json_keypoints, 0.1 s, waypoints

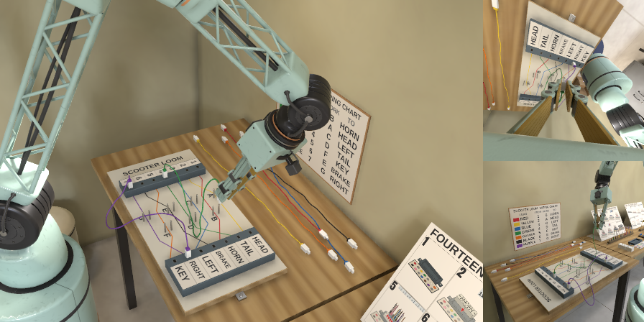R 290 -413 251, 0 51 -86, -91 35 21, 12. Camera -565 -784 1029, 75 30 -59, 39 -92 4
{"arm": {"points": [290.5, -474.7, 353.5, 304.3, -418.5, 247.2, 275.4, -407.5, 254.0]}}

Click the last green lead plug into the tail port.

{"arm": {"points": [305.2, -482.6, 346.2, 310.4, -421.8, 242.4, 292.9, -414.0, 248.0]}}
